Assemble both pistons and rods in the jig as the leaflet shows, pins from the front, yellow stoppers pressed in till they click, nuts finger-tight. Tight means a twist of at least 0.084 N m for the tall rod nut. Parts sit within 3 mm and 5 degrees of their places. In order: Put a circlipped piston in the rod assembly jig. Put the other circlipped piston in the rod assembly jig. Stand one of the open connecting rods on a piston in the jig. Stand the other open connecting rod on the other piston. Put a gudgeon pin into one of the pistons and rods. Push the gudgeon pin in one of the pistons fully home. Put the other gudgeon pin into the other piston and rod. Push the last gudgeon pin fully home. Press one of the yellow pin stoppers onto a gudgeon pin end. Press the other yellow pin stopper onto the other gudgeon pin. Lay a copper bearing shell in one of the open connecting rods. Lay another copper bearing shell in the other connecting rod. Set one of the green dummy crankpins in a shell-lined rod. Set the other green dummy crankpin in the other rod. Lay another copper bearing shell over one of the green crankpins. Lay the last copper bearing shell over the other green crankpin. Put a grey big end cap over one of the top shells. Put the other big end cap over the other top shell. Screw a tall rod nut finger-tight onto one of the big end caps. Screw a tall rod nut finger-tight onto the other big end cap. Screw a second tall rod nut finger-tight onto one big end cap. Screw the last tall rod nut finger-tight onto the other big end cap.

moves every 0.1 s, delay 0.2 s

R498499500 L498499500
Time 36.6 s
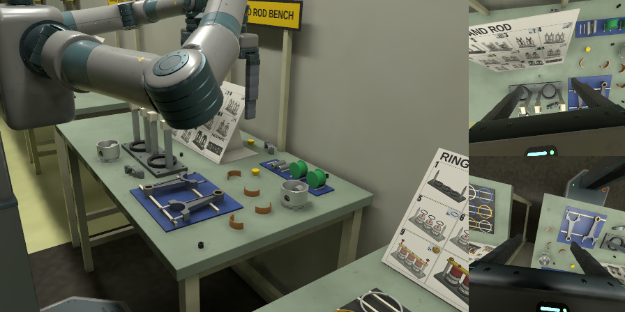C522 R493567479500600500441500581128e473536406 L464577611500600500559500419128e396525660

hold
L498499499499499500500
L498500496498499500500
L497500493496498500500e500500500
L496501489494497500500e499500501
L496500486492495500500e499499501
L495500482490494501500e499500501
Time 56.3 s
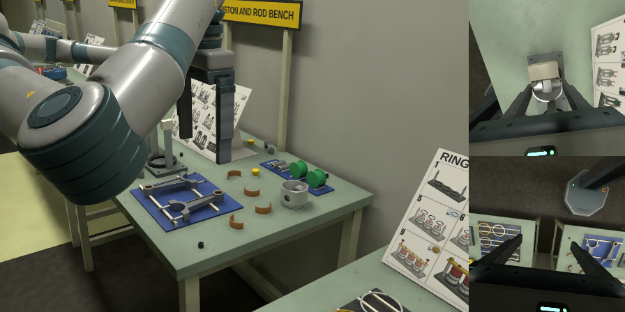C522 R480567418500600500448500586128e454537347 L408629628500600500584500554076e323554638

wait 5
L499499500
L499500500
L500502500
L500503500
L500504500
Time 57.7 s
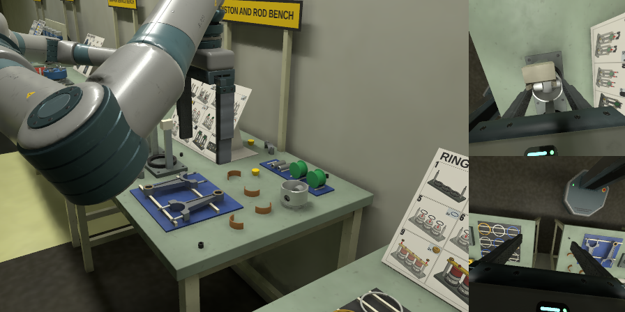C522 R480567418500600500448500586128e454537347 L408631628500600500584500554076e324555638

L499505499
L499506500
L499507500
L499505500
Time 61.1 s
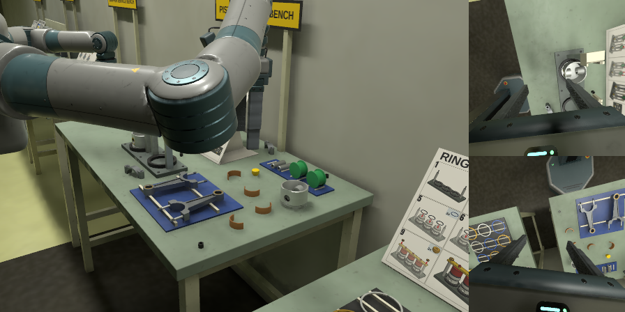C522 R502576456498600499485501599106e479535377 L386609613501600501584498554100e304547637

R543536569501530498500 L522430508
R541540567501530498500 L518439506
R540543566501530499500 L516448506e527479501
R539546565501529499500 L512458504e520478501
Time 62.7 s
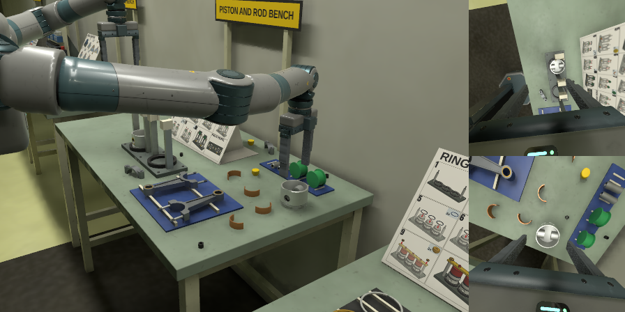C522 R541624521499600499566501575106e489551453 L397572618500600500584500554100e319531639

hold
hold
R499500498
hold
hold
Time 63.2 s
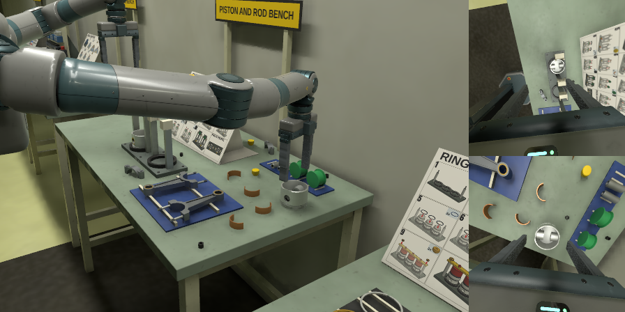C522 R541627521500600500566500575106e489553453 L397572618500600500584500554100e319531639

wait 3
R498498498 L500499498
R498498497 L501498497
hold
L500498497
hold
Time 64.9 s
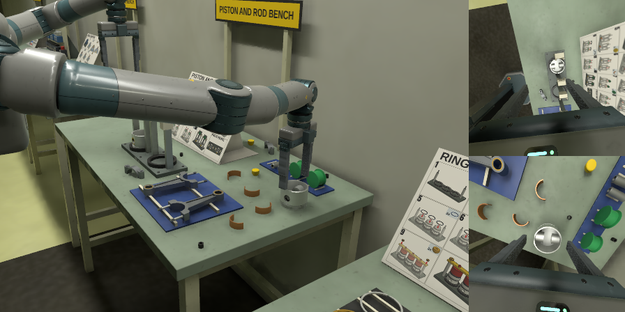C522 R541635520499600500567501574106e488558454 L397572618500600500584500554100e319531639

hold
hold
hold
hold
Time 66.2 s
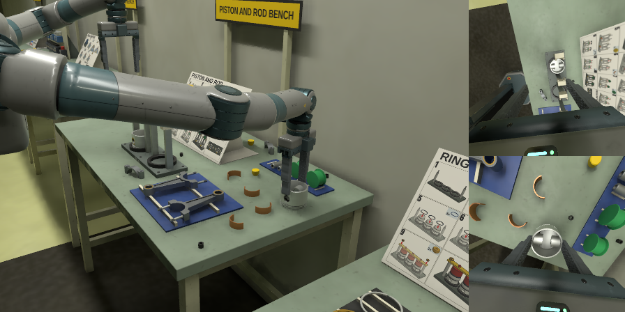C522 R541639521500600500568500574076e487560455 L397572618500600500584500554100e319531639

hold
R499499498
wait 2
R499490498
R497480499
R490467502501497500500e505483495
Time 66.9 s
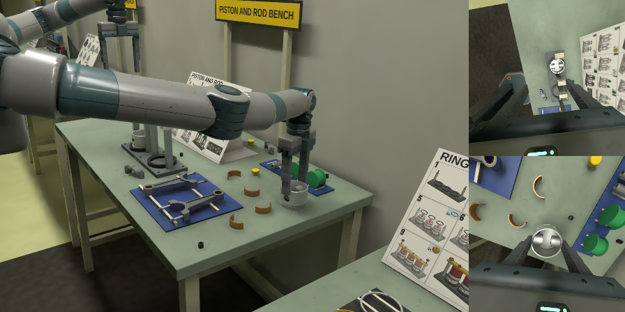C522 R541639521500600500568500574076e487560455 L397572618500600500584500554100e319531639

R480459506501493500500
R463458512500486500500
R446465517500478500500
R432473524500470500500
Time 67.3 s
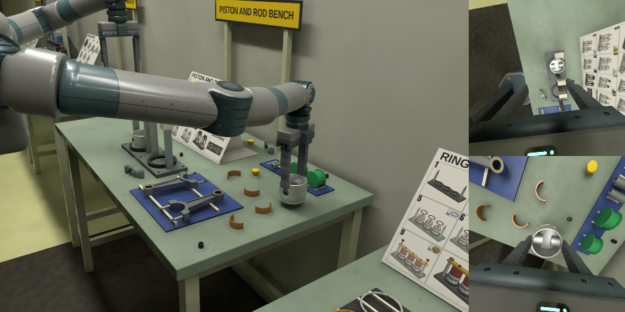C522 R538630522500600500565500576076e489555451 L397572618500600500584500554100e319530639

R424481526500464501500
R421486528500459501500e499499505
R421488527500456501500e499497512
R423489526500454501500e498497516
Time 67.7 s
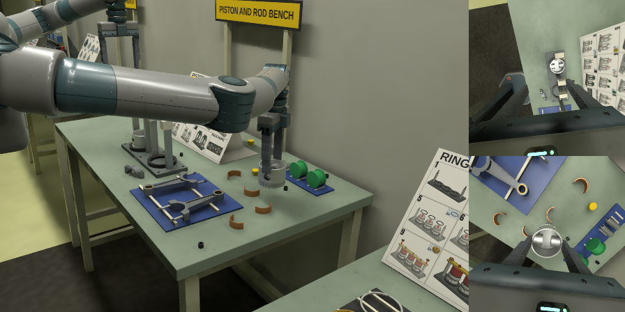C522 R522623528501600500544500590076e490554448 L397572618500600500584500554100e319530639

R425490525500453501500e497497520
R428490525500452501500e496497523
R430490524500452500500
R432490524500453500500
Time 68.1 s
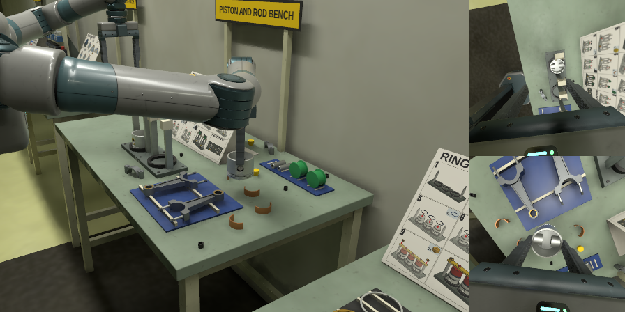C522 R498620536500600500498500600076e490553450 L397572618500600500584500554100e319530639

R433490523500453500500
R434491522500453500500
R434491522500453500500
R434491522500454500500
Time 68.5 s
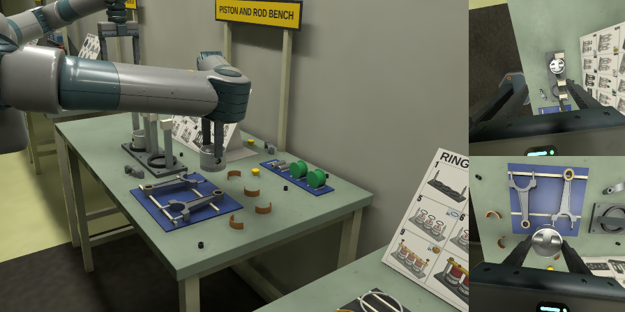C522 R475617544500600500445500583076e487552461 L397572618500600500584500554100e319530639

R434491522500454501500e486494540
R433491523500454501500
R431490523500453500500
R429490524500453500500
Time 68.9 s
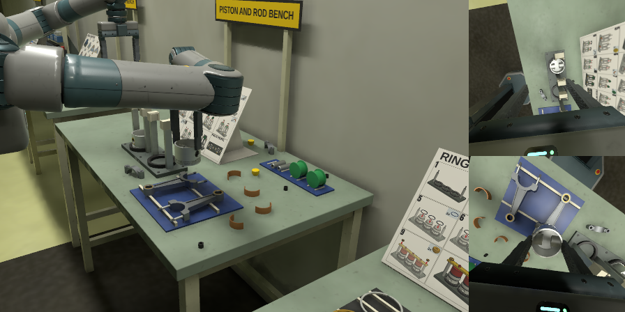C522 R458616550500600500415500553076e484551469 L397572618500600500584500554100e319530639

R426490525500453500500
R423490527501455500500
R421491528501456500500
R420495529501459500500
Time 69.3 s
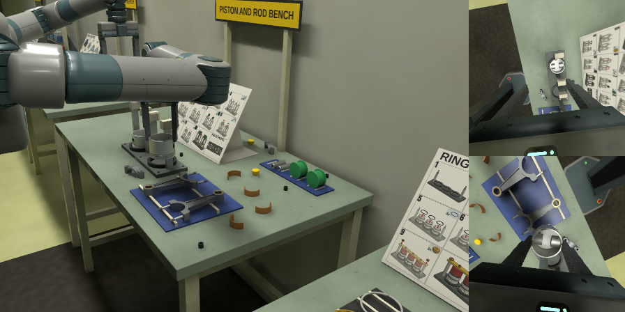C522 R433613558500600500400500499076e475548487 L397572618500600500584500554100e319530639

R425502530500464500500
R453517532500472500500e464506540
R486530533501481501500
R522532534501489501500
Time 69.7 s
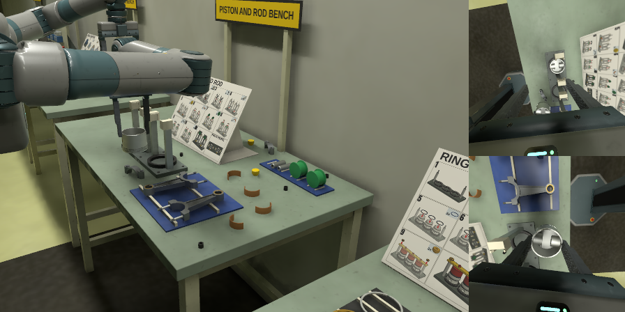C522 R412612566500600500408500462076e465548500 L397572618500600500584500554100e319530639

R544526534
R554518533
R553513531
R547511526
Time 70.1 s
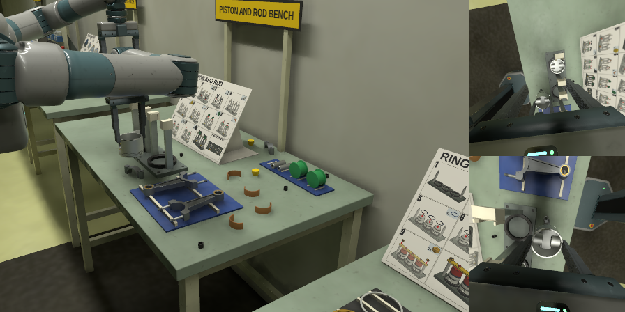C522 R414622579499600500416499446076e459552506 L397572618500600500584500554100e320530639

R539510522
R531510516
R524509511
R516506506
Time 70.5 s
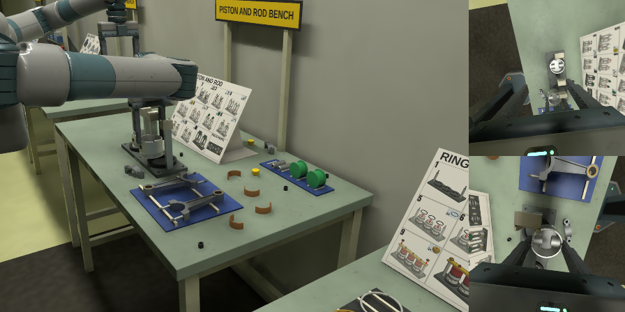C522 R427626587499600500416499446076e457554508 L397572618500600500584500554100e319530639

hold
hold
R501498499
hold
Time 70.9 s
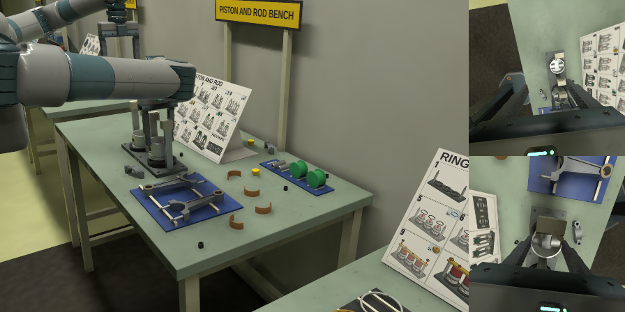C522 R432629590499600500416499446076e457555508 L397572618500600500584500554100e319530639

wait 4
R500498498
R500500498500500499500
R500502498
R501504498
R501505498
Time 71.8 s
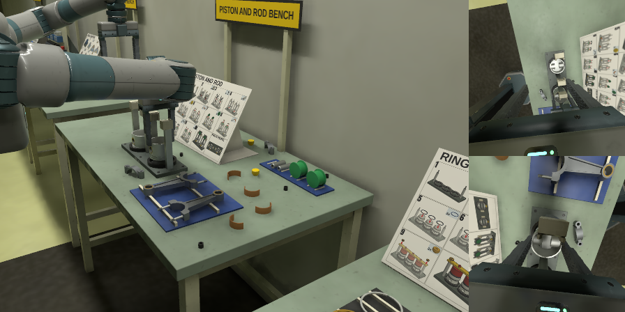C522 R433629590500600500416500446076e457555508 L397572618500600500584500554100e319530639

R500505498e497501503
R500505498
R499504498
R500504498
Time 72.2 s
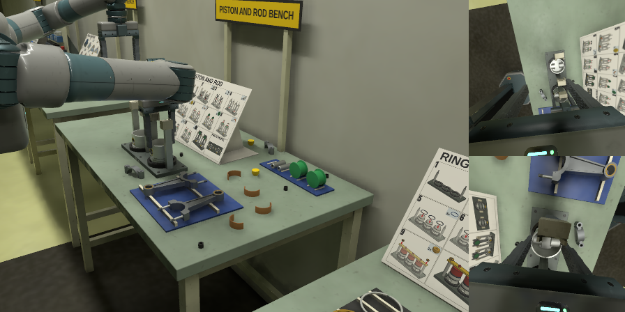C522 R433631590500600500416500446076e456556508 L397572618500600500584500554100e319530639

R499505498
R499505499
R499505499500500500500
R500503499
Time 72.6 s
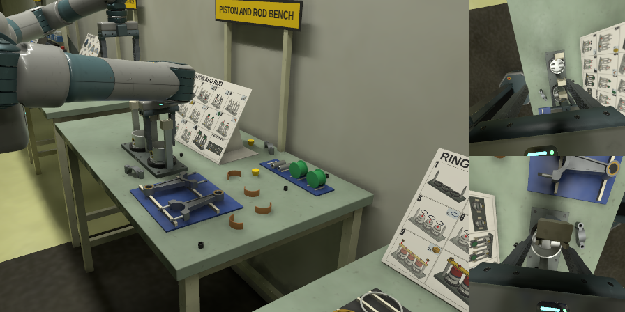C522 R433633590500600500416500446076e456557508 L397572618500600500584500554100e319530639

hold
hold
R499499498
hold
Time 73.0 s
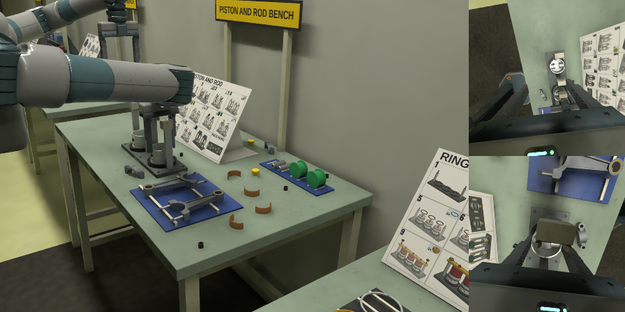C522 R433635590500600500416500446076e456557508 L397572618500600500584500554100e319530639

hold
R499500498500500500519
hold
hold
hold
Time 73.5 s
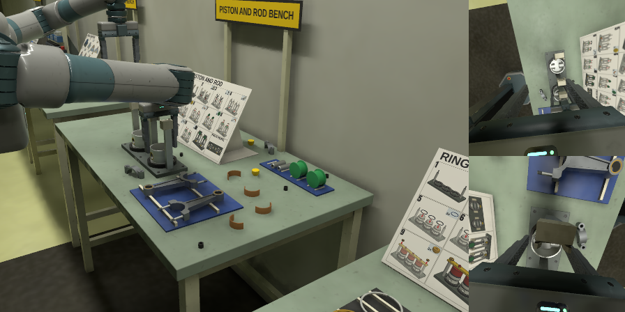C522 R433635590500600500416500446095e456557508 L397572618500600500584500554100e319530639

R500498499
R499490498
R496480496
R486472490
R473468482
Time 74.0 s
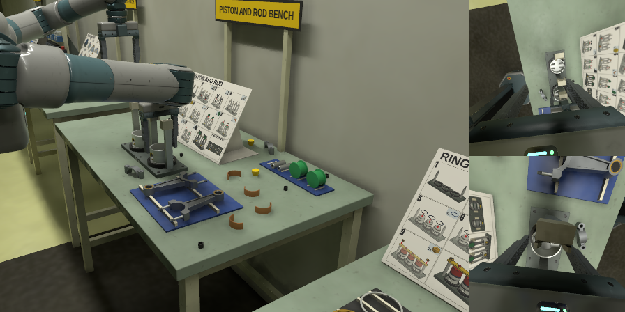C522 R433634590500600500416500446095e456557508 L397572618500600500584500554100e319530639

R456473471e508488495
R444479461
R441488448499496500500
R448495436499491500500
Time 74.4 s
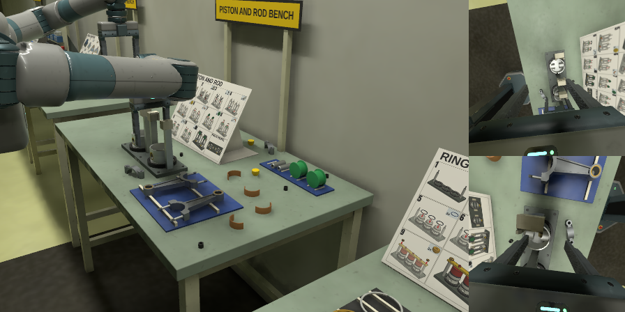C522 R424626585500600501416500446095e458554507 L397572618500600500584500554100e319530639

R468502431499479500500
R491505430499468501500
R512506438499458501500
R526505447499454501500
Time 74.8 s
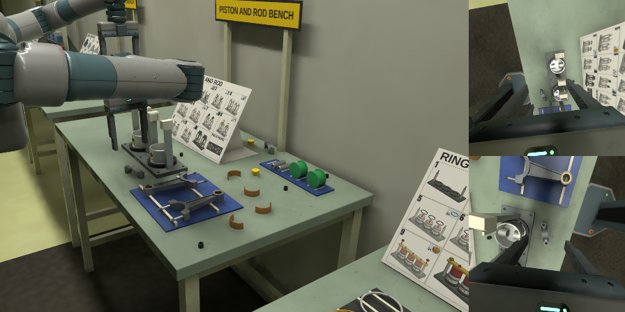C522 R410624564501600501426501433095e465554499 L397572618500600500584500554100e319530639

R534502458499451500500e531489458
R539500466499451500500
R543497473499451500500 L499499499
R546496478499452500500
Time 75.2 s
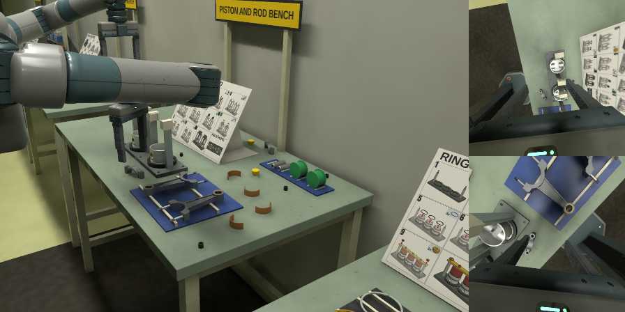C522 R420625550500600501467501406095e475552486 L397572618500600500584500554100e319530639

R549494483500453500500
R550495485500454500500
R550496487500458500500
R549500488500463499500
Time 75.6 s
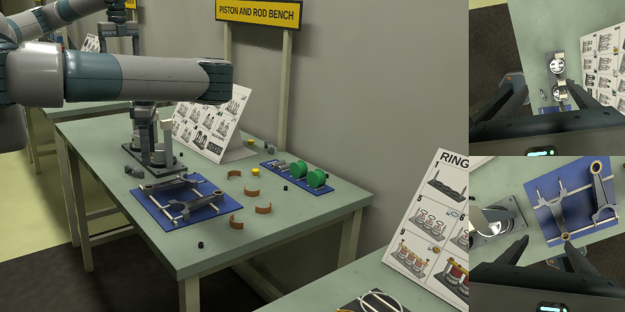C522 R434624545500600500516500401095e482547475 L397572618500600500584500554100e319530639

R543508489500471499500
R535516491500480500500
R523521494500488500500
R513521496
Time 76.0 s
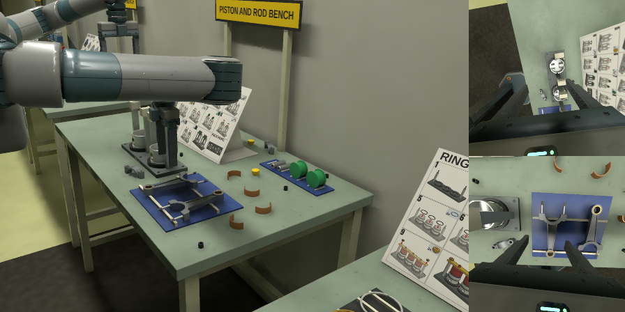C522 R448626542500600500549500413095e486546467 L397572618500600500584500554100e319530639

R506515498
hold
hold
hold
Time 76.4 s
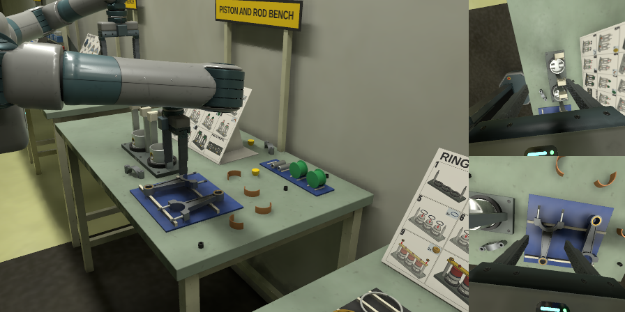C522 R451631542500600500553500415095e486549465 L397572618500600500584500554100e319530639

R499500498
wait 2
R500505499500500500462
R500512500
R500520500
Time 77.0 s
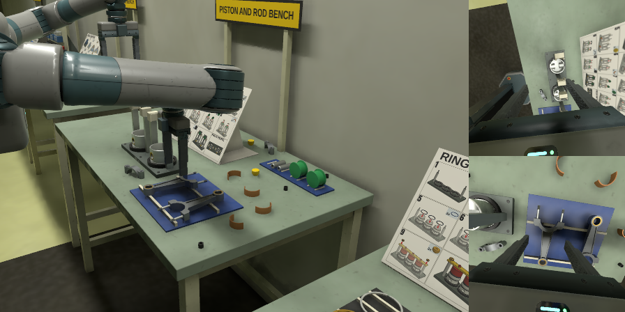C522 R451632541500600500553500415095e486550465 L397572618500600500584500554100e319530639

R500526500501501500500
R501528499e497515501
R500526499
R500521499
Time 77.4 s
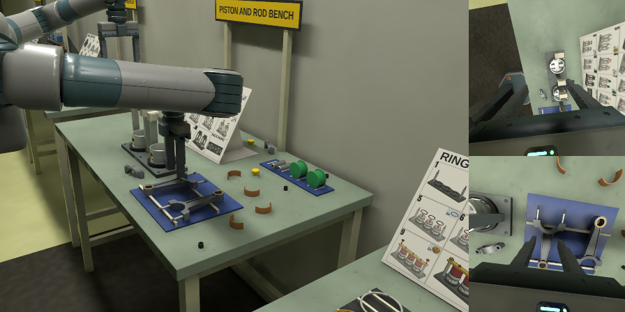C522 R451637542500600500553500415057e485553466 L397572618500600500584500554100e319530639

R500516499
hold
hold
hold
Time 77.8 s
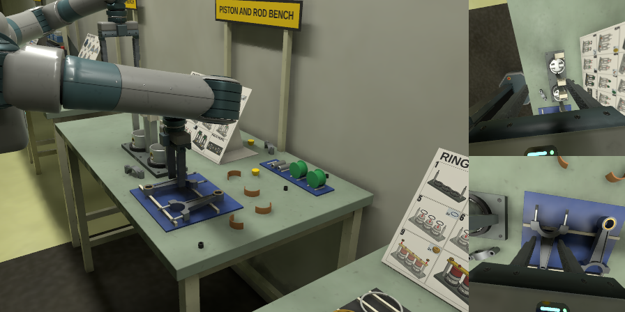C522 R452645542500600500552500415057e484557466 L397572618500600500584500554100e319530639

hold
hold
R499500499500500500460
R499500499500500500460
R499500499500500500460
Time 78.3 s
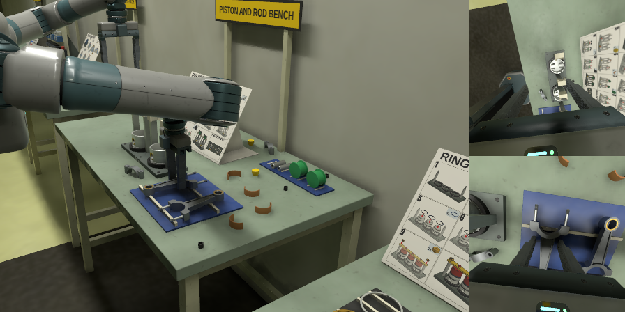C522 R452646542500600500552500415057e484557466 L397572618500600500584500554100e319530639

R499499499500500500465
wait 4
R500490499
R500480499
R500464501501500498500
R499450503503500495500
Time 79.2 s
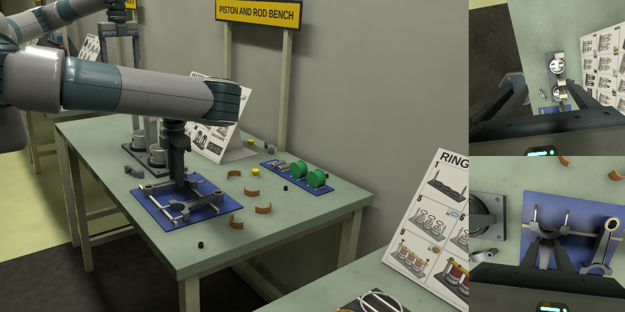C522 R451646542500600500552500415035e484558466 L397572618500600500584500554100e319530639

R498435508508500487500
R498425513512499480500
R498419518516499474500
R497420520517499471500
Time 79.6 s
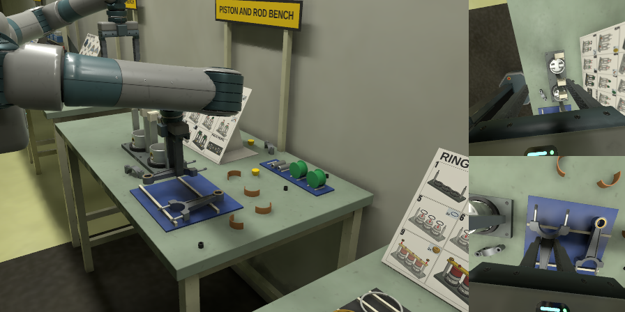C522 R452631544507600505552500415035e486546467 L397572618500600500584500554100e319530639

R496425520517500472500
R496431519516500475500
R496440516513500479500
R497449513510500484500
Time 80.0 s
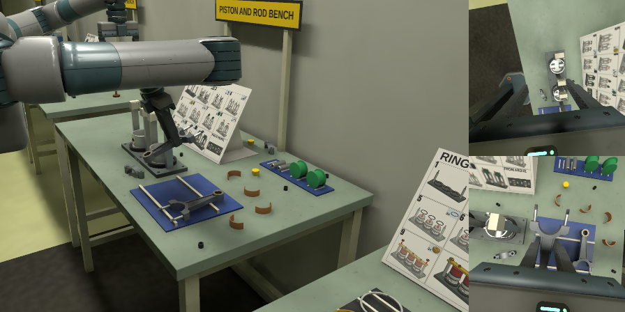C522 R451608550535591522553500415035e483531474 L397572618500600500584500554100e319530639

R497460509507500488500
R497469507505500492500
R498480503
R498488501
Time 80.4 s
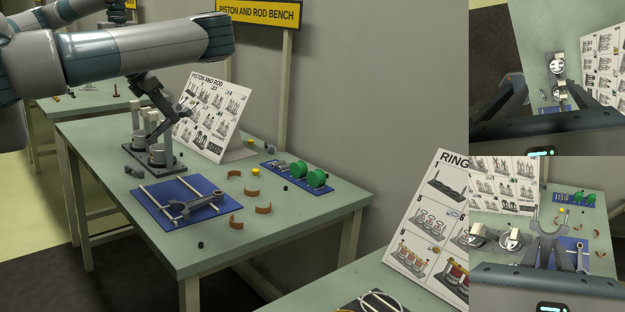C522 R450593554550581532553500415035e480522480 L397572618500600500584500554100e319530639

hold
hold
hold
hold
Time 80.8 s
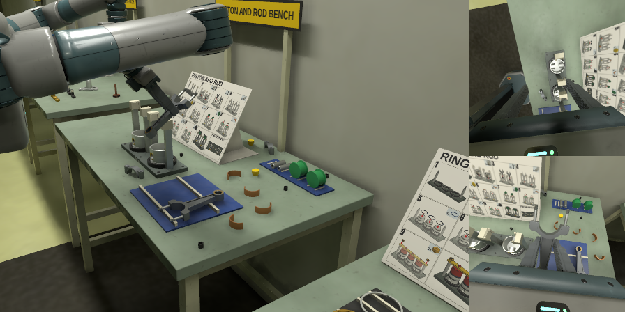C522 R450589555552579533553500415035e479521480 L397572618500600500584500554100e319530639

B497503500
B490512500
B480525500
B471536501
B466541501
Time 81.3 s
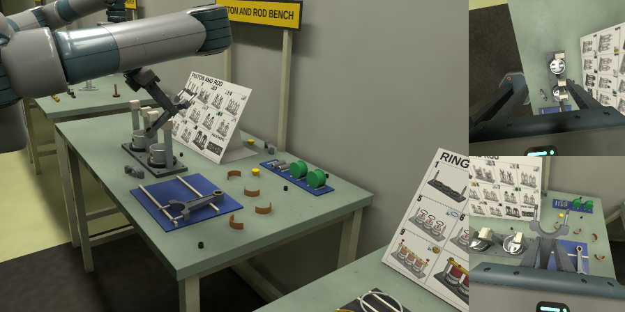C522 R447590556551579533553501415035e473521483 L395572618499600500584501554100e313530641

B466542501
B470537501
B478527500
B488513500
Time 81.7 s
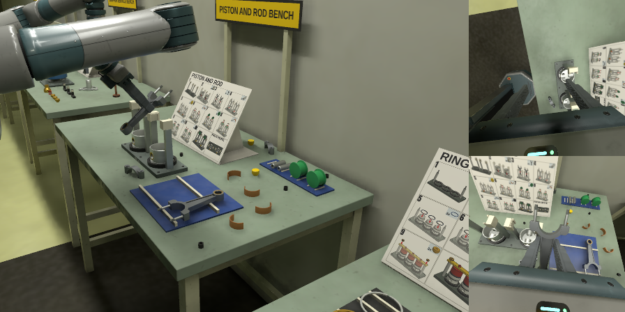C522 R424589565552579533554500416035e453520491 L371572627501600500584500555100e292530648

hold
hold
hold
hold
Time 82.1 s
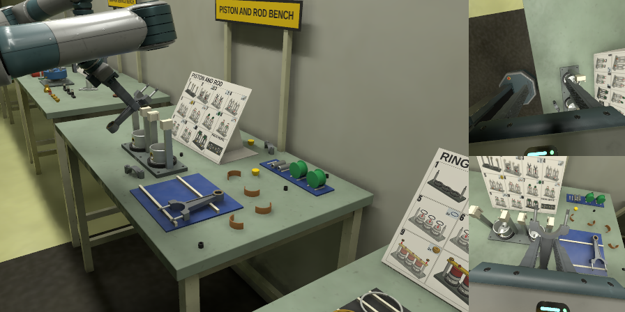C522 R419589566552579533553500415035e449521490 L366572629500600499584500554100e289530650

hold
hold
hold
hold
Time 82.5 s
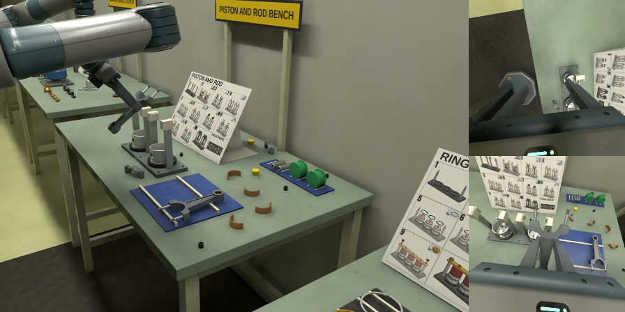C522 R419589566552579533554500416035e449521492 L366572629500600500584500555100e288530649

hold
hold
hold
R496503504503500496500
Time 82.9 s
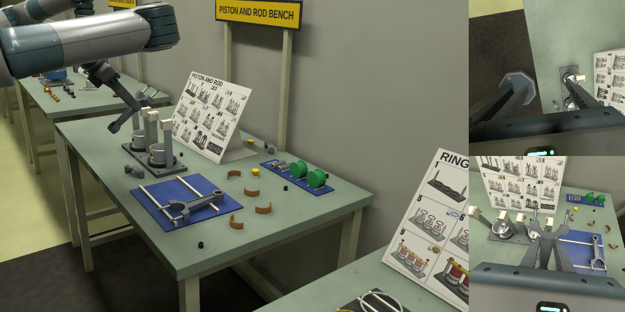C522 R419590566552579533553500415035e449521491 L367572628500600500584500554100e288530650

R495508509505500492500
R495515515509500485500
R496517520512500480500
R499519526516500474500e467510551
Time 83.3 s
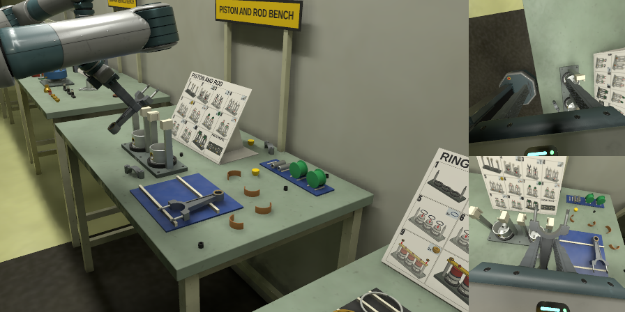C522 R419591567554577534553500415035e448522493 L366572628500600500584500555100e288530650

R504518530519500469500e460514556
R514515535520499467500e462522550
R524512537519499468500e470532538
R533509535515499476500e483526521
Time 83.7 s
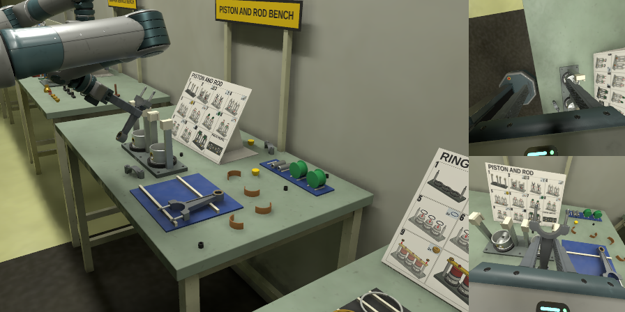C522 R419598576573551545553500415035e436528511 L366572629500600500584500555100e288530650

R539507531e493516508
R539505526e501505499
R536503522
R529501517
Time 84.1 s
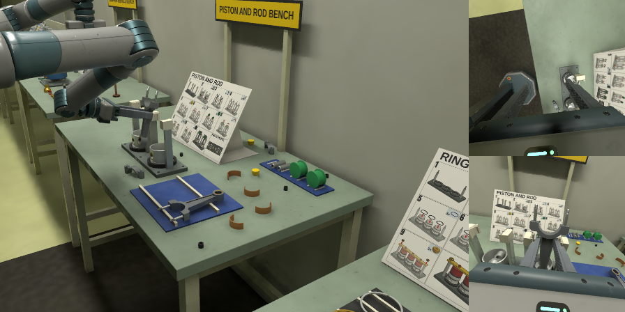C522 R427601587581526552554500416035e431534516 L366572629500600500584500554100e289530650

R523500512
R515499507
R508498503
hold
